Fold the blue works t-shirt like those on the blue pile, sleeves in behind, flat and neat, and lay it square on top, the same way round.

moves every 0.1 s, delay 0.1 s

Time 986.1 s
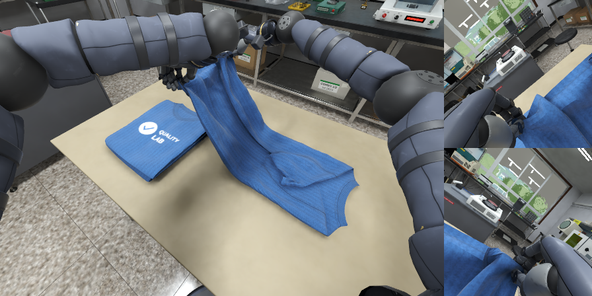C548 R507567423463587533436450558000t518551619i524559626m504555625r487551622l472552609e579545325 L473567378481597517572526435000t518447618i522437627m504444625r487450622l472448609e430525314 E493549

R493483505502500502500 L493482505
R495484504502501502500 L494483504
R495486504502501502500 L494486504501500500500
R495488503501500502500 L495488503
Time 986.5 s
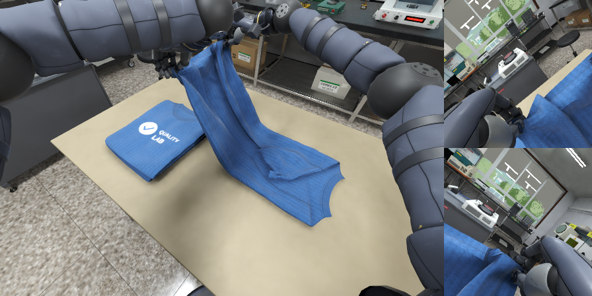C548 R504560425460584537438446557000t518551619i524559626m504555625r487551622l472552609e576542326 L470559381480596518571527435000t518447618i522437627m504444625r487450622l472448609e429521312 E493549

R496491502 L496491502
R498495501501500501500 L498495501500500501500
hold
L500499500
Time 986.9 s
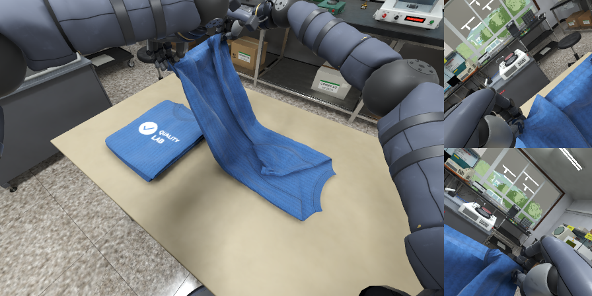C548 R503556426459583538439444556000t518551619i524559626m504555625r487551622l472552609e574541326 L469555382480596518571527435000t518447618i522437627m504444625r487450622l472448609e429519312 E493549

hold
hold
hold
R500499500
R500498500
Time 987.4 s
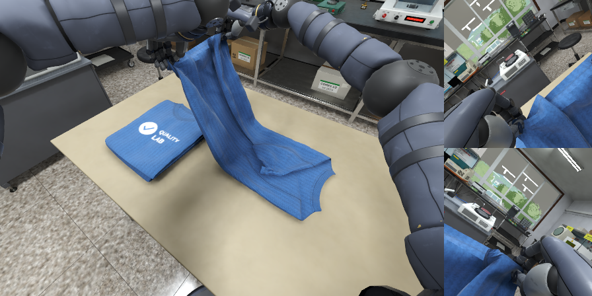C548 R503556426459583538439444556000t518551619i524559626m504555625r487551622l472552609e574541326 L468555382479596519571528435000t518447618i522437627m504444625r487450622l472448609e429519312 E493549

hold
hold
R500500499
hold
hold
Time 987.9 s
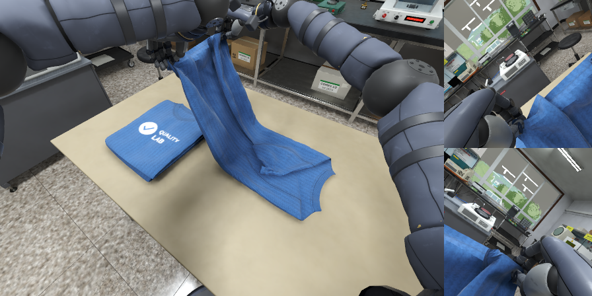C548 R503555426459583538439444556000t518551619i524559626m504555625r487551622l472552609e574541326 L468555382479596519571528435000t518447618i522437627m504444625r487450622l472448609e429519312 E493549

hold
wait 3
R503500497 L503500497
R507500494 L507500494
R511500492 L511500491499500499500
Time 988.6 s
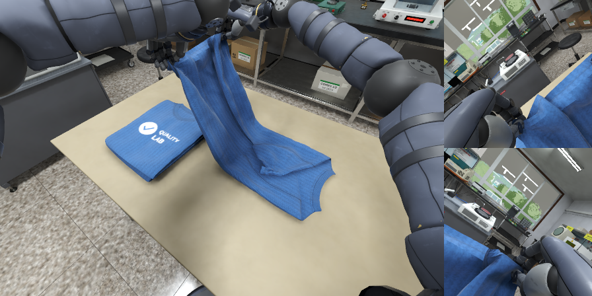C548 R503556426459583538439444556000t518551619i524559626m504555625r487551622l472552609e575541326 L469555381479596519571528435000t518447618i522437627m504444625r487450622l472448609e429519312 E493549

R513500491 L512500490e506493498
R514501489 L513501489e508488496
R515501488 L515501488499500499500e509490497
R516501487 L517501487e510492498
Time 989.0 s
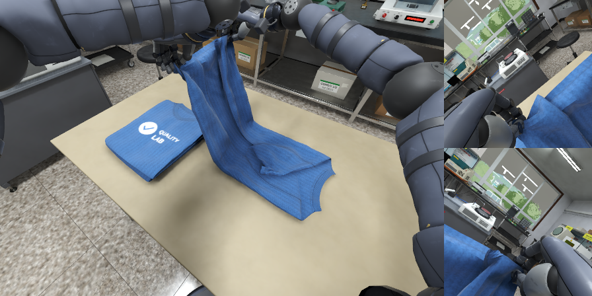C548 R508556422459583538439444556000t518551619i524559626m504555625r487551622l472552609e583541324 L474556377480596518571527435000t518447618i522437627m504444625r487450622l472448609e432516311 E493549

R517501487 L517501487499500499500e511488496
R518501486 L518501486e513486495
R519501485 L519500485499500499500e513487494
R520501485499500499500 L520501485499501498500e512493497
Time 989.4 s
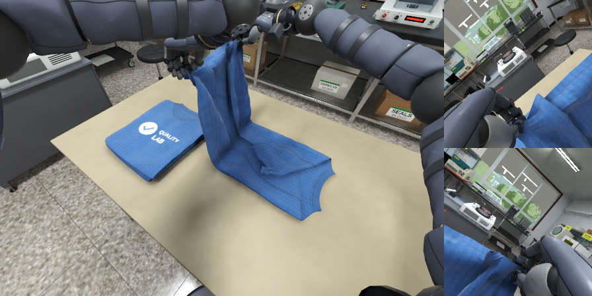C548 R516557416459583538439444556000t518551619i524559626m504555625r487551622l472552609e593541319 L481556371482597517572525435000t518447618i522437627m504444625r487450622l472448609e437512309 E493549

R520501485 L519501485499501499500e510501501
R519501485 L519501485498501499500
R519501485 L519502485
R520501485499499499500e518498486 L520502485499501499500
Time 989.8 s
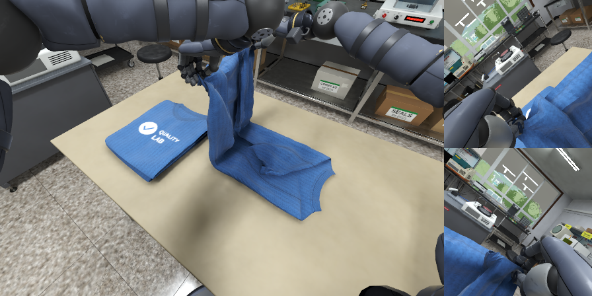C548 R524557409459583538439445556000t518551619i524559626m504555625r487551622l472552609e602541313 L490557365484597515571522433000t518447618i522437627m504444625r487450622l472448609e442511309 E493549

R520502485 L519501485499501499500
R518502486 L518502486499500499500
R517503487499500500500 L517503487499500499500
R516503488 L516504488499501499500
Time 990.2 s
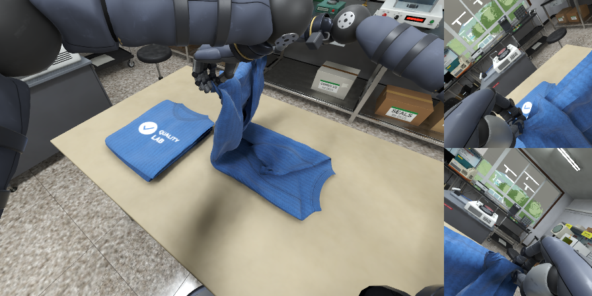C548 R533558403460584537438446556000t518551619i524559626m504555625r487551622l472552609e610541307 L498558358485598514571520432000t518447618i522437627m504444625r487450622l472448609e447511309 E493549

R515504488 L514504488499501499500
R513503489499500499500 L513503489e510496497
R512503491 L512503491499500499500e510494496
R510503492 L510503492
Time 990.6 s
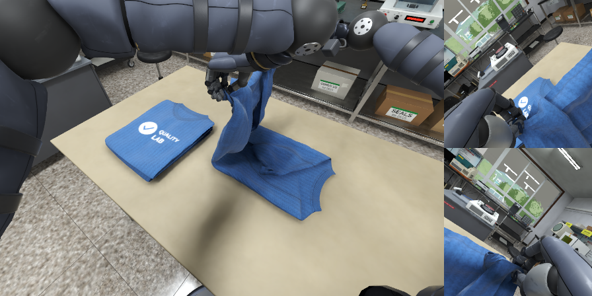C548 R539560397460585536438447557000t518551619i524559626m504555625r487551622l472552609e616543301 L505559353486598513570519431000t518447618i522437627m504444625r487450622l472448609e452511308 E493549

R508503494 L508502494
R504501496 L504501497
L501500499500501499500
hold
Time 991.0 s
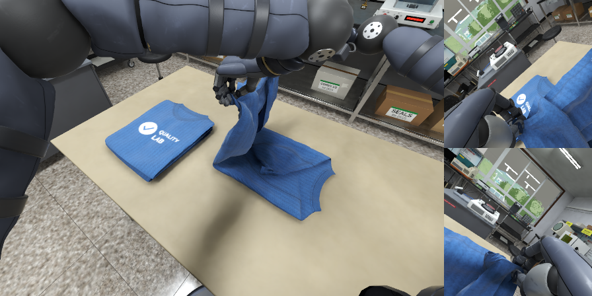C548 R543561395461585536437447557000t518551619i524559626m504555625r487551622l472552609e618543298 L508561350487598512571518431000t518447618i522437627m504444625r487450622l472448609e455511308 E493549

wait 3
R500500500
hold
hold
L499500499
R498500500 L499500499500499500500
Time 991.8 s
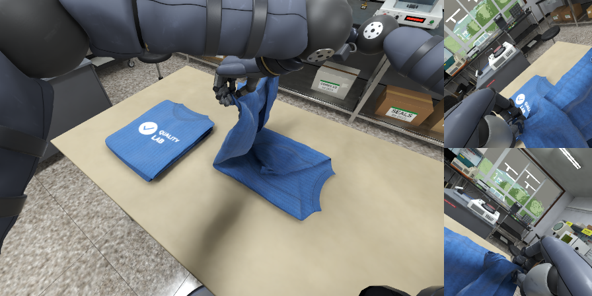C548 R543561395461585536437447557000t518551619i524559626m504555625r487551622l472552609e618543298 L509561350488598512570517431000t518447618i522437627m504444625r487450622l472448609e454511308 E493549

L498500500 B500500498
R497499501 L498500500 B500500495
R497499501500499500500 L498500500 B500500493
R496500501 L497499500500499500500 B500500492
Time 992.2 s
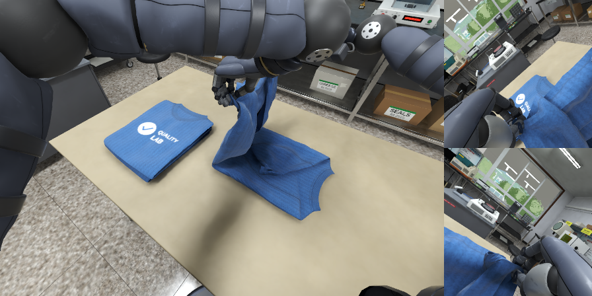C548 R542561395461585535437447557000t518551619i524559626m504555625r487551622l472552609e618543299 L508561350488598512571517431000t518447618i522437627m504444625r487450622l472448609e454511308 E493549

R494500501500499500500 L495499500 B500500490
R491500502500499500500 L493500500500498500500 B500500488
R488499502500498500500 L491500500 B500500487
R487499502500498500500 L490500500500498500500 B500500486
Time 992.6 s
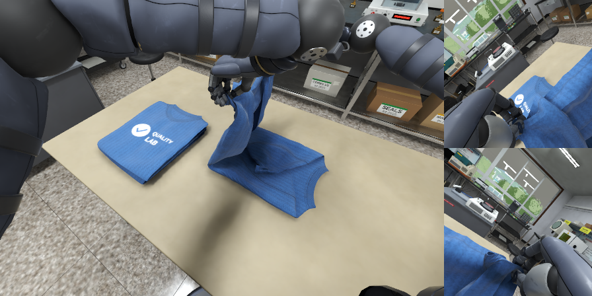C548 R539561396460585535436447556000t518551619i524559626m504555625r487551622l472552609e616543301 L505561350488598512572517433000t518447618i522437627m504444625r487450622l472448609e452511308 E493549

R485500503500498500500 L489500500500497500500 B500500485
R483500503501497500500 L488500499500497500500 B500500484
R482500503501497500500e489497511 L486500499500497500500 B500500482
R480499503500497500500 L485500499499497500500 B500500481
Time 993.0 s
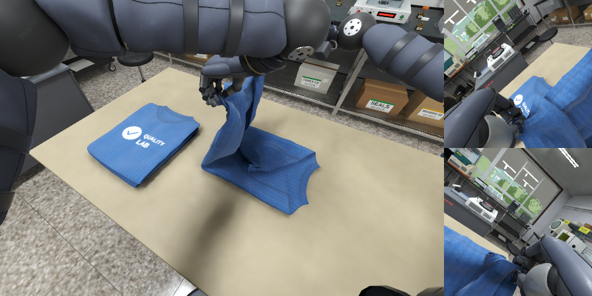C548 R532561397459585533434447553000t518551619i524559626m504555625r487551622l472552609e612544305 L500561350487598512575517436000t518447618i522437627m504444625r487450622l472448609e448511308 E493549

R479499503500497500500 L485499499499496500500 B500500480
R478500503500496500500 L484499499500496500500 B500500479
R477500503500496500500 L483500499500496501500e488496498 B500500478
R475500502500496500500 L482500499500496501500e486495497 B500500478
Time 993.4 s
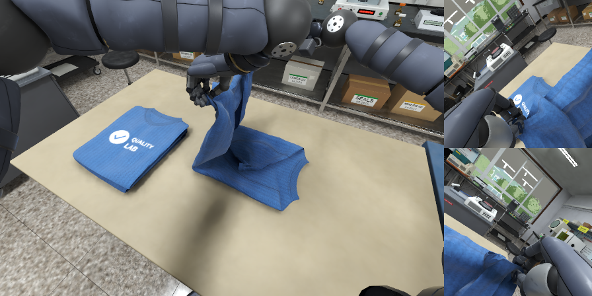C548 R522561399457585531431447549000t518551619i524559626m504555625r487551622l472552609e607543310 L493560350487599511578517440000t518447618i522437627m504444625r487450622l472448609e443510308 E493549

R474499502500496500500 L481499498500496500500e486496498 B500500477
R472499502500496500500 L480499497500496500500e485496497 B500500476
R472500501500496500500 L480500497500495500500e486495496 B500500476
R472500501500495500500 L480500497500495500500e486496496 B500500476
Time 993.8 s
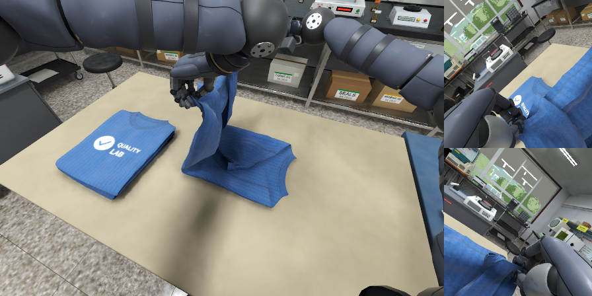C548 R510561400455585528428447545000t518551619i524559626m504555625r487551622l472552609e599543316 L485561349485598510582517445000t518447618i522437627m504444625r487450622l472448609e437509307 E493549

R472499501500495501500 L480500497500495500500e485496496 B500500476
R471500500500496501500 L479500496500495500500e485496495 B500500476
R471500499501496500500 L479499496500495500500e485496495 B500500476
R471499498501495500500 L480499495499495500500e486496495 B500500477
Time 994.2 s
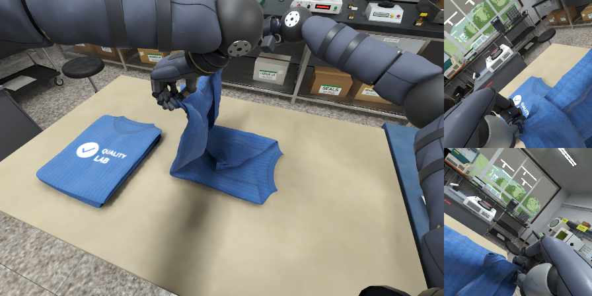C548 R498561400453585524425447540000t518551619i524559626m504555625r487551622l472552609e590544321 L476561348485598509586517452000t518447618i522437627m504444625r487450622l472448609e430507305 E493549

R471499498500495500500 L480500495500495500500e486495494 B500500477
R471500498500496500500 L480500495500496500500e486496494 B500500477
R472500498500496500500 L481499494500496500500e486497494 B500500478
R473500497500495500500 L481500494500495501500e487497494 B500500479
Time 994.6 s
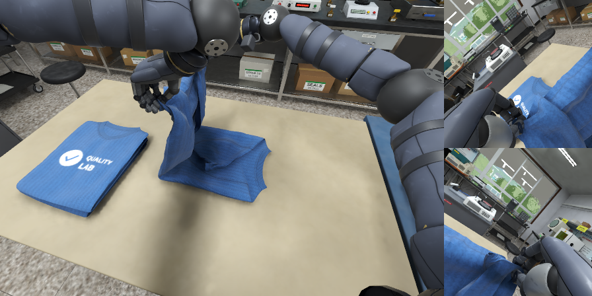C548 R485561399451585521422447534000t518551619i524559626m504555625r487551622l472552609e580544325 L467561346485599508589517458000t518447618i522437627m504444625r487450622l472448609e424505303 E493549

R474500496500496500500 L481500494500495501500e487497494 B500500480
R475499497500496500500 L482499494499496500500e487497494 B500500481
R476499497500496500500 L483499494499496500500e487497493 B500500482
R477500496500496500500 L484500494500496500500e489497493 B500500483
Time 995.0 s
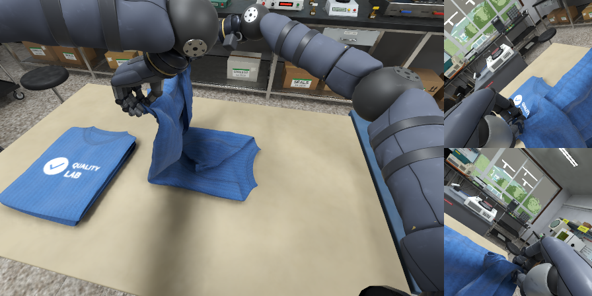C548 R473561398450585517420447529000t518551619i524559626m504555625r487551622l472552609e570545328 L459561344484598506591517464000t518447618i522437627m504444625r487450622l472448609e418504300 E493549

R479500496501497500500 L486500494500496500500 B500500484
R480500496501497501500 L487500494500497500500 B500500485
R482500496500497500500 L487500495500497500500 B500500487
R483500495500497500500 L488500495500497500500e492497494 B500500489
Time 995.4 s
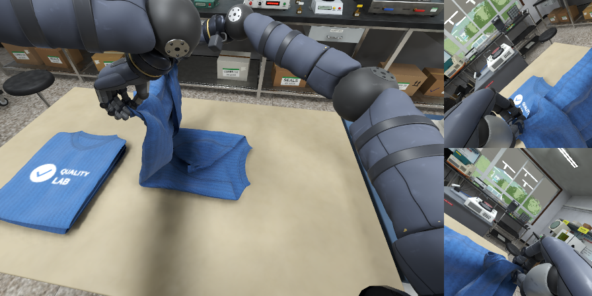C548 R464561397449585515419447524000t518551619i524559626m504555625r487551622l472552609e562545329 L452561341483598506593517469000t518447618i522437627m504444625r487450622l472448609e413503298 E493549

R483499496500497500500 L489499495500497500500 B500500491
R486499496500498500500 L491499495500498500500 B500500492
R489499497500499500500 L493500496500498500500 B500500493
R491499498500499500500 L494500497500498500500 B500500495
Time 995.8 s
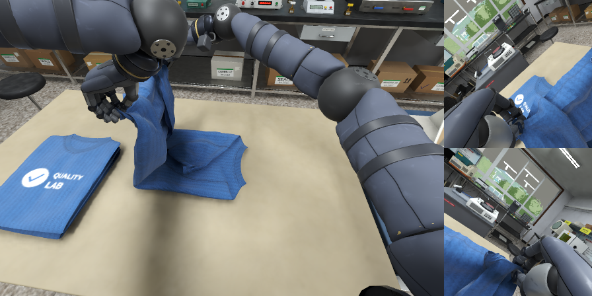C548 R457561395449585513418447521000t518551619i524559626m504555625r487551622l472552609e556546329 L448561339483598505594517472000t518447618i522437627m504444625r487450622l472448609e410502296 E493549

R493500498500499500500 L495500498 B500500497
R494500498500499500500 L496500498500499500500
R494500498500499500500 L497499498
R496500499 L497499498
